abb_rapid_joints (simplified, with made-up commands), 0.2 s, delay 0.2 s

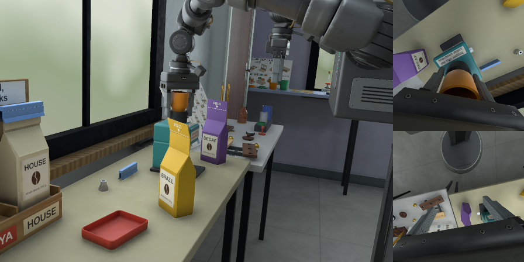R joints 117 15 -75 144 -79 32 -134, 299 -104 306, 0 0 -100, 0 100 0, 110. L joints 110 2 -117 81 -67 24 127, 567 56 185, -1 0 -100, 66 75 -1, 64. Torso joints 696. Base. Camera 190 1073 364, 29 -93 -21, -95 -31 7
T_ROB_R: MoveAbsJ [117.3,15.1,-75.4,143.8,-79.1,32.3,-134.4], v10, fine, tool0;
T_ROB_R: g_MoveTo 110.0;
T_ROB_L: MoveAbsJ [109.6,2.2,-117.1,80.5,-67.0,24.0,126.7], v10, fine, tool0;
T_ROB_L: g_MoveTo 64.1;
Set_torso [696.3];
Set_base [0.0,0.0,0.0];

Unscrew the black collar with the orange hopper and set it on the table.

T_ROB_R: MoveAbsJ [117.4,15.2,-75.3,143.8,-79.1,32.5,-134.4], v10, fine, tool0;
T_ROB_L: MoveAbsJ [113.8,0.1,-125.5,82.7,-57.7,28.1,76.8], v200, fine, tool0;
